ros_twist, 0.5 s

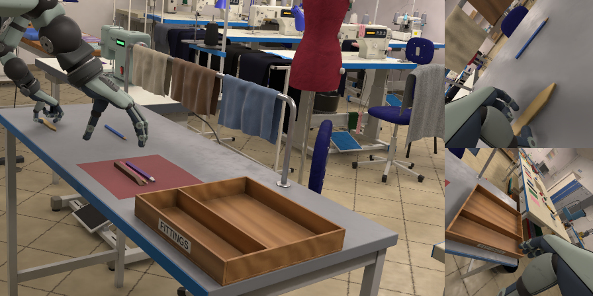R 470 -323 1043, 0 0 -100, 100 0 0, 81, tips 13 -10 103, 18 89 104, 3 90 105, -11 90 102. L 166 479 826, -1 -1 -100, -85 -53 1, 18, tips 14 -18 90, 14 -61 92, 5 -36 62, -8 -34 55. Base. Camera 584 -1333 1354, 8 95 -30, 99 -5 9

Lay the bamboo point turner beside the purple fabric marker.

right_twist: {linear: {x: 0.000, y: 0.000, z: 0.000}, angular: {x: 0.00, y: 0.00, z: 0.00}}
right_gripper: {position: 0.081}
right_thumb: {thumb_x: 0.000, thumb_y: 0.000, thumb_z: 0.000}
right_index: {index_x: 0.000, index_y: 0.000, index_z: 0.000}
right_middle: {middle_x: 0.000, middle_y: 0.000, middle_z: 0.000}
right_ring: {ring_x: 0.000, ring_y: 0.000, ring_z: 0.000}
left_twist: {linear: {x: -0.002, y: 0.000, z: -0.013}, angular: {x: 0.00, y: 0.00, z: 0.00}}
left_gripper: {position: 0.018}
left_thumb: {thumb_x: 0.000, thumb_y: 0.000, thumb_z: 0.000}
left_index: {index_x: 0.000, index_y: 0.000, index_z: 0.000}
left_middle: {middle_x: 0.000, middle_y: 0.000, middle_z: 0.000}
left_ring: {ring_x: 0.000, ring_y: 0.000, ring_z: 0.000}
cmd_vel: {linear: {x: 0.000, y: 0.000}, angular: {z: 0.000}}
